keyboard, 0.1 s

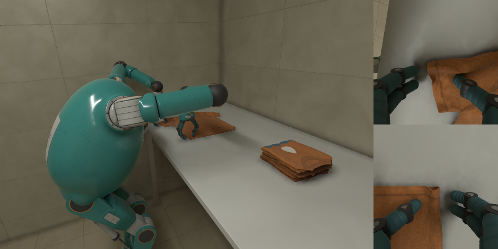R -15 469 1108, 0 100 0, -92 0 -40, 42, tips 0 -30 145, 12 29 147, -12 29 147. L -195 470 1344, 0 100 -1, 76 1 65, 50, tips 0 34 146, 12 -33 147, -12 -33 147. Base. Camera 490, -2 34 94, 100 5 0

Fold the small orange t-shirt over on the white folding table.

R> f1 L> f1
